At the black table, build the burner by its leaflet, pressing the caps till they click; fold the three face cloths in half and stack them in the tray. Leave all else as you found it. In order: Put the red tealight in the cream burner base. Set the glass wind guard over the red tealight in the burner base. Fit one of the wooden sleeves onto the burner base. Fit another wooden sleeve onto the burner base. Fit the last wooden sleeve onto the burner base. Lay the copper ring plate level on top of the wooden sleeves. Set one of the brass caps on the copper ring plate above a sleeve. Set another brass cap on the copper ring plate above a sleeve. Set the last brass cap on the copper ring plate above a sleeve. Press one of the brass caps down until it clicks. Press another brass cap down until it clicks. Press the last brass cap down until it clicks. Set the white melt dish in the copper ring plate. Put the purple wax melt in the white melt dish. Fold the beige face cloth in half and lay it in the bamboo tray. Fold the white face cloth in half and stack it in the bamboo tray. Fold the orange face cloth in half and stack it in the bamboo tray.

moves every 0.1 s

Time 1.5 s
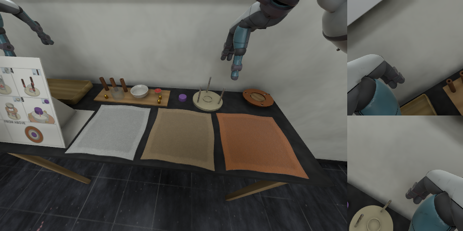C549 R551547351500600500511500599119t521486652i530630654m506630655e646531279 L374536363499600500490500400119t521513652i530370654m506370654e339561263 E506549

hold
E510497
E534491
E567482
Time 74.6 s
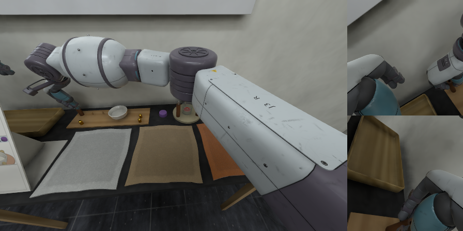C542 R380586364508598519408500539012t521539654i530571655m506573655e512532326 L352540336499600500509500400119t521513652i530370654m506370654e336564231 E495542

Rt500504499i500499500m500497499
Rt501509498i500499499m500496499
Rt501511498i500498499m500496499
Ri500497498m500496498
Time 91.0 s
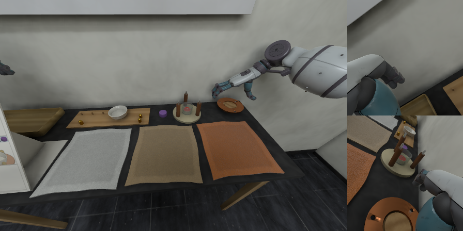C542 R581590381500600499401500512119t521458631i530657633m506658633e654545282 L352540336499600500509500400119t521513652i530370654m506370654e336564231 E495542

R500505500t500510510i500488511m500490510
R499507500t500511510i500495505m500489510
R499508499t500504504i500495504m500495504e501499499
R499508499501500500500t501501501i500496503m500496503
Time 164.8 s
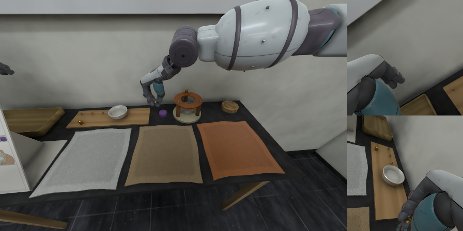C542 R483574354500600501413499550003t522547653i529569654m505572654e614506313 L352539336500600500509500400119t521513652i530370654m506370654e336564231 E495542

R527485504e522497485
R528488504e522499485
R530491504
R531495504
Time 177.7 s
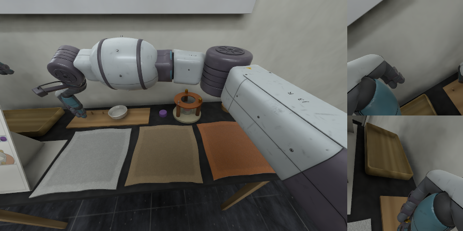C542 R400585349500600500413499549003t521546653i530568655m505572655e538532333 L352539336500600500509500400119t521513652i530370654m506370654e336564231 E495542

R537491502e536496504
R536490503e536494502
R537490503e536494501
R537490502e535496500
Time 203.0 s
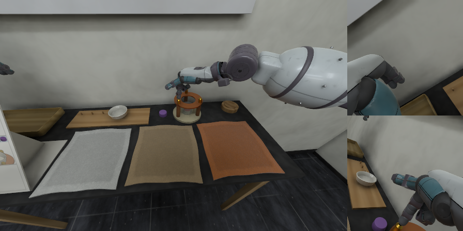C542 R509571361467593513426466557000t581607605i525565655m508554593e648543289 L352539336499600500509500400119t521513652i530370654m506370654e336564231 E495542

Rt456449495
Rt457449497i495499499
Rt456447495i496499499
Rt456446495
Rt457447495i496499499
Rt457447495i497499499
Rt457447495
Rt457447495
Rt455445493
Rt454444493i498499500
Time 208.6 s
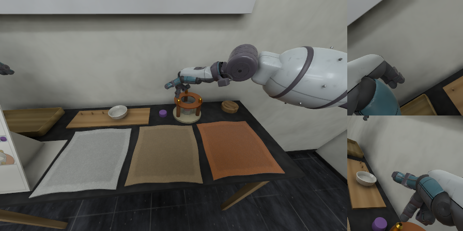C542 R509571360467593513426466557000t581607604i524573657m508554593e649543289 L352539336499600500509500400119t521513652i530370654m506370654e336564231 E495542

R506504494499500499500t453445493
R506502494t453444492i501498500
R504500496t453445493i501496499
R503502498t451443492i502492498
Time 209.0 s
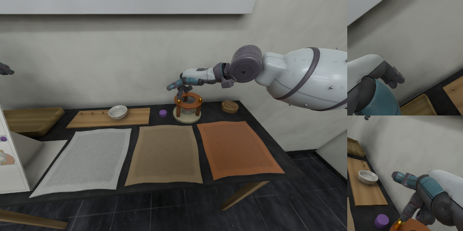C542 R512572358468594512425467558000t581607604i524572657m508554593e650543287 L352539336500600500509500400119t521513652i530370654m506370654e336564231 E495542

R501503499t451443492i501492498
R500504500t452445493i501494498
R500505500t452445493i501493498
R501506500t452445493i502492498
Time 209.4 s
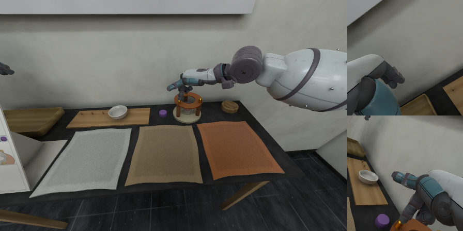C542 R512572358467594512425466558000t582607604i524569656m508554593e650543287 L352539336500600500509500400119t521513652i530370654m506370654e336564231 E495542

Rt450443492i502489497
R501507500t450443491i502488497
R500508500t453444489i502485495
R501509500t457446485i502483494
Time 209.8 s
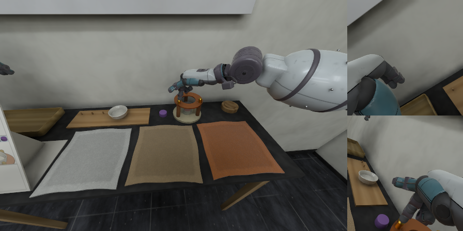C542 R512572358467593513426466557000t574604612i524569656m508554593e651544287 L352539336500600500509500400119t521513652i530370654m506370654e336564231 E495542

R501511500t459447484i502481493
R501512500t462449486i502479493
R501513500t462449485i503477491
R501513500t460448488
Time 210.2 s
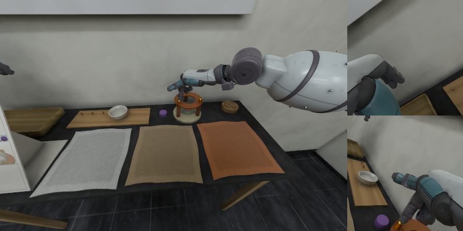C542 R511572359466593514426465557000t581607604i524568656m508554593e651544287 L352539336500600500509500400119t521513652i530370654m506370654e336564231 E495542

R501514500t457446492i503476491
Rt456446493i502475491
Rt456446494
Rt453444493i490482492
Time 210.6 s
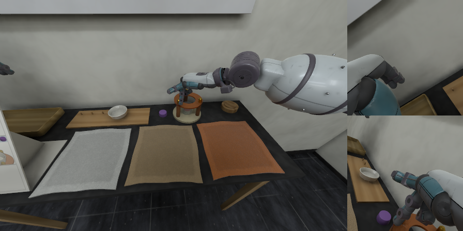C542 R512576358467594512426466558000t583607603i536556653m508554593e651545286 L352539336499600500509500400119t521513652i530370654m506370654e335564231 E495542

Rt453445494i487502500
Rt455447495i490507501
Rt455447495i497505502
R501495500t455446494i497505501
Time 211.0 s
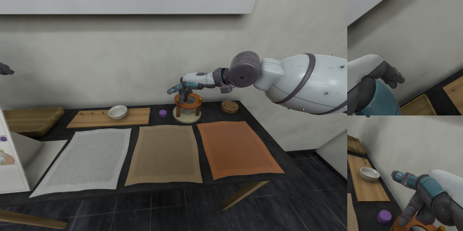C542 R512576358468594512425467558000t583607603i526561654m508554593e651545287 L352539336499600500509500400119t521513652i530370654m506370654e336564231 E495542

R502486499t453445493
R501481500500500499500t453444493
R498483501499499497500t454446494i499499500
R496489502498497495500t454445493i499497499
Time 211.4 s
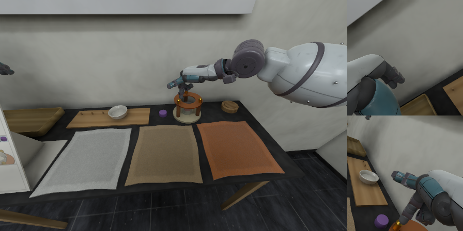C542 R512569358470595511424470557000t582607603i525566655m508554593e650542288 L352539336499600500509500400119t521513652i530370654m506370654e336564231 E495542

R495494504498495493500t454446494i499498499e488488515
R495497504498495492500t452444493i499500500
R495497504498495492500t452444492i499498500
R494497504498495492500t453445494i499500500
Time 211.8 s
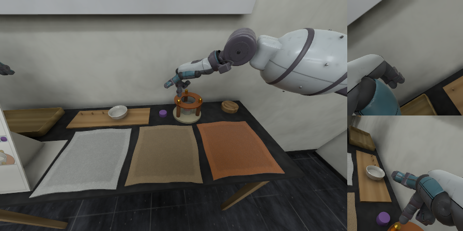C542 R510568360481598506417480552000t582607603i525566655m508554593e645538294 L352540336499600500509500400119t521513652i530370654m506370654e336564231 E495542

R494496504498495491500t453445494
R495496504498496491500t453445494i499500500
R495497503498496492500t453445494i500498500
R495497504498495492500t451443492i500498500
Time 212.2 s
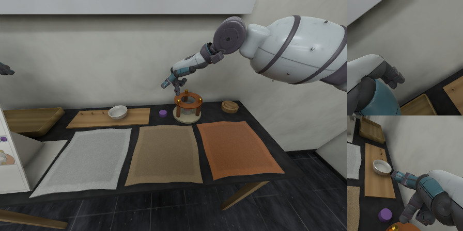C542 R508566361493600502412493546000t582607603i524568656m508554593e638535301 L352540336499600500509500400119t521513652i530370654m506370654e336564231 E495542

R495497504498495492500t451443492i500498499
R495498503498496494500t452445494
Rt453445493i500496499
R500499500500500499500t453445494i500499500
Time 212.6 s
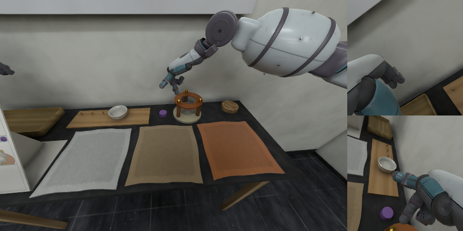C542 R507566362500600499409500542000t582607603i525567656m508554593e632532306 L352540336499600500509500400119t521513652i530370654m506370654e336564231 E495542

Rt451443492
Rt451443492i500497499
Rt453446498i500501500m500500501
Rt451443516i499517503m500501514
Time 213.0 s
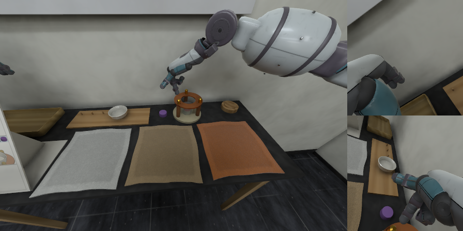C542 R507565362500600500409500542000t580606606i525567655m508554593e632532306 L352540336499600500509500400119t521513652i530370654m506370654e336564231 E495542

Rt452433532i499540503m498513538
Rt454411538i503553498m497548555
Rt450386541i502540496m498571544
Rt447376547i503525494m500560520
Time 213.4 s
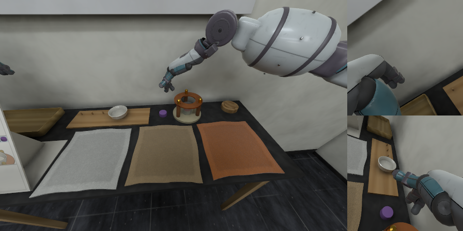C542 R507565362500600500409500542000t581608602i526622656m505611655e632532306 L352540336499600500509500400119t521513652i530370654m506370654e336564231 E495542

Rt444375547i501512496
Rt445374544i501509497m500510499
Rt447373543i501508497
Rt447373543i501507498
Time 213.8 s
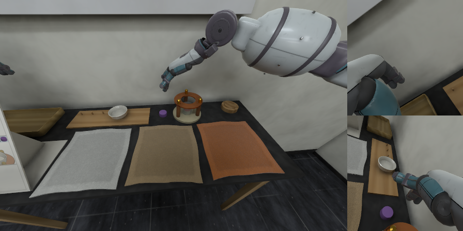C542 R507565362500600500409500542000t580608604i528626654m506630654e632532306 L352540336499600500509500400119t521513652i530370654m506370654e336564231 E495542

Rt444372542
Rt442422547i501502499m500497500
R500501500t443438544i501498500m500495500
Rt442438545m500495500
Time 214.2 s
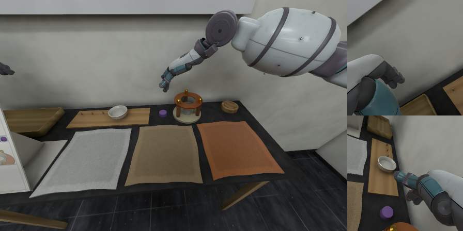C542 R507566362500600500409500542000t574611606i529623655m506626654e632532306 L352540336499600500509500400119t521513652i530370654m506370654e336564231 E495542

Rt443436546i500502499m500495500
Rt456432541m500495500
Rt465430540m500495500
Rt468430541i507506498m501495500
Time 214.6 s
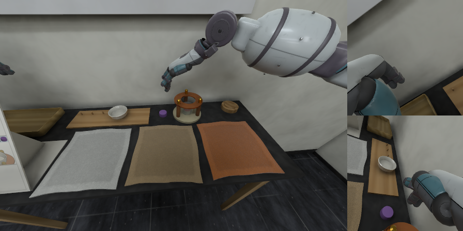C542 R507566362500600500409500542000t555616607i521620656m505621654e632532306 L352540336499600500509500400119t521513652i530370654m506370654e336564231 E495542

Rt469430541i506507498m501495500
Rt470430542i507511497m501495500
Rt470430542i507511497m501495500
Rt471430542m501495500
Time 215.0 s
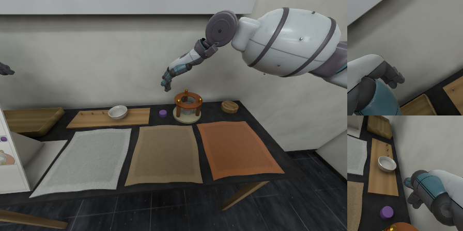C542 R507566362500600500409500542000t554616606i520621655m505616654e632532306 L352540336499600500509500400119t521513652i530370654m506370654e336564231 E495542

Rt471430543i506510498m500495500
Rt471430543m500495500
Rt472430543m500495500
Rt472430543m501495500
Rt473431543i506508498m501495500
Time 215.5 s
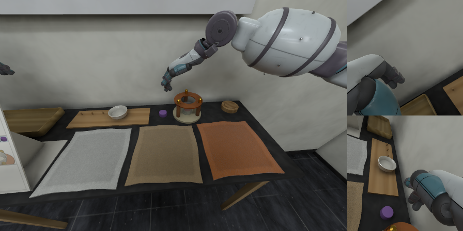C542 R507566362500600500409500542000t553616606i520623655m505610654e632532306 L352540336499600500509500400119t521513652i530370654m506370654e336564231 E495542

Rt473431544m501495500
Rt473431544m501495500
Rt473431544m501495500
Rt474431544m501495500
Rt474431544m501495500
Rt474431544m501495500
Rt474431544m501495500
Rt474431544m501495500
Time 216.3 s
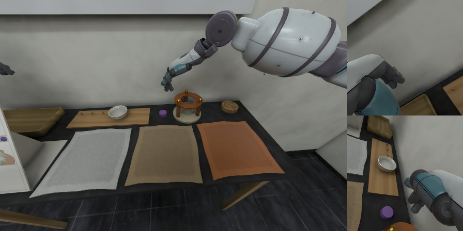C542 R507566362500600500409500542000t553616605i519622655m505603654e632532306 L352540336499600500509500400119t521513652i530370654m506370654e336564231 E495542

Rt474431544m501495500
Rt474431545i506508498m501495500
Rt474431545m500495500
Rt474431545m500495500
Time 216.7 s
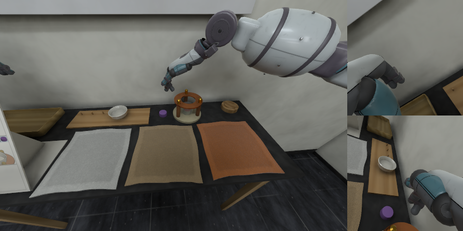C542 R507566362500600500409500542000t553616605i519622655m505598655e632532306 L352540336499600500509500400119t521513652i530370654m506370654e336564231 E495542

Rt474431545m500495500
Rt474431545m500495500
Rt474431545m500495500
Rt474431545m500495500
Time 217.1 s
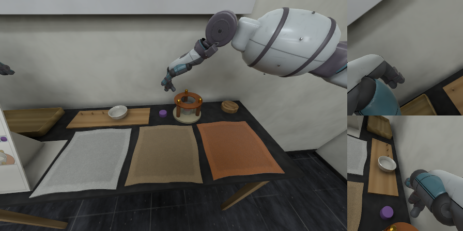C542 R507566362500600500409500542000t552616605i519622655m504592655e632532306 L352540336499600500509500400119t521513652i530370654m506370654e336564231 E495542

Rt475431545m501495500
Rt475431545i506508498m501495500
Rt475431545m501495500
Rt475431545m500495500
